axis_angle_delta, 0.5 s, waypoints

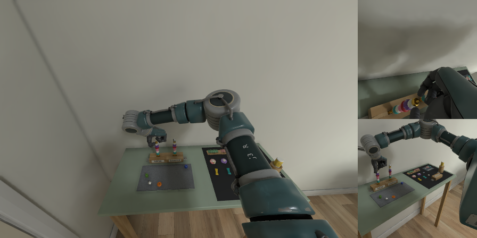R 612 -107 129, -1 -1 -100, 43 -90 0, 11, tips 18 28 106, 17 66 108, 7 44 74, -10 40 65, -21 39 59. Base. Camera 138 -36 574, 79 -32 -53, -38 -93 0

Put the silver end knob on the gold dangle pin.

position: -6.8 0.3 0.0; gripper: 1.2; thumb: 0.0 0.0 0.0; index: 0.0 -0.1 0.0; middle: 0.0 0.0 -0.1; ring: 0.0 0.0 0.1; little: 0.1 0.0 0.0
base: 0.0 0.0 0.0
